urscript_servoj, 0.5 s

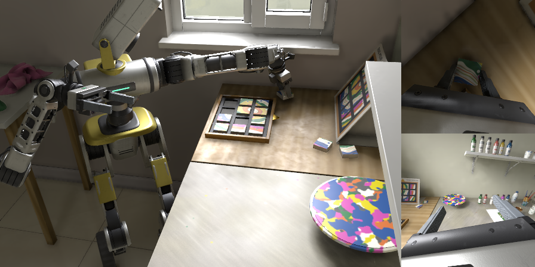R joints 64 31 -24 130 -121 68 9, 432 -43 401, 65 76 -7, 74 -60 31, 110. L joints 110 55 94 90 96 58 -58, -10 727 40, -2 34 -94, 100 4 0, 53. Torso joints 287. Base. Camera 1419 -150 946, -79 26 -56, 35 94 -6
servoj([1.1118, 0.5466, -0.4177, 2.2731, -2.1198, 1.1890, 0.1540]) # right
rq_move(0) # right
servoj([1.9220, 0.9534, 1.6444, 1.5795, 1.6696, 1.0075, -1.0168]) # left
rq_move(132) # left
set_torso([0.287])
set_base([0.000, 0.000, 0.0000])

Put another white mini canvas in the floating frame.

servoj([1.9238, 0.7150, 1.6031, 1.8415, 1.6618, 1.0177, -0.9099]) # left
rq_move(139) # left
